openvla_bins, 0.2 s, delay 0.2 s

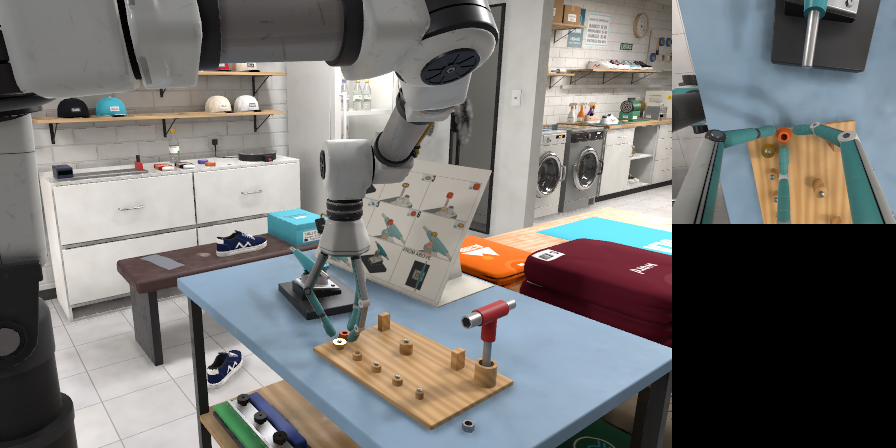R 15 184 921, 1 97 26, 100 -1 1, 30, tips 0 -22 199, 19 11 199, -19 11 200. Base. Camera 437, 0 -97 -25

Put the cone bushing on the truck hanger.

128 128 128 128 128 128 40 128 130 128 127 128 128 130 127 128 128 128 128
